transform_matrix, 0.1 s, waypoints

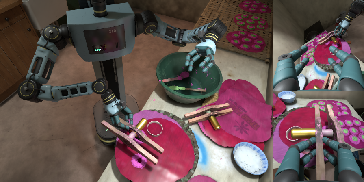R 494 2 187, 65 36 -67, 56 -82 11, 10, tips 19 -11 130, 19 15 131, -19 16 131, -19 -11 130. L 420 342 398, 60 -72 -35, -77 -41 -48, 53, tips 19 35 131, 19 -34 131, -19 -34 131, -19 35 131. Camera 879 -62 917, -60 18 -78, 29 96 -1
right matrix: 0.508 0.561 0.653 0.494 0.446 -0.820 0.358 0.002 0.737 0.109 -0.667 0.187; gripper: 0.010; thumb: 0.019 -0.011 0.130; index: 0.019 0.015 0.131; middle: -0.019 0.016 0.131; ring: -0.019 -0.011 0.130
left matrix: -0.195 -0.774 0.602 0.420 -0.563 -0.414 -0.715 0.342 0.803 -0.478 -0.355 0.398; gripper: 0.053; thumb: 0.019 0.035 0.131; index: 0.019 -0.034 0.131; middle: -0.019 -0.034 0.131; ring: -0.019 0.035 0.131

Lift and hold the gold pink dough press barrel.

right matrix: 0.263 0.737 0.623 0.497 0.617 -0.624 0.479 0.033 0.742 0.258 -0.619 0.202; gripper: 0.000; thumb: 0.019 0.025 0.103; index: 0.019 -0.036 0.080; middle: -0.019 -0.035 0.081; ring: -0.019 0.036 0.081
left matrix: -0.241 -0.812 0.531 0.451 -0.682 -0.248 -0.688 0.313 0.691 -0.528 -0.494 0.381; index: 0.019 -0.035 0.131; middle: -0.019 -0.035 0.131
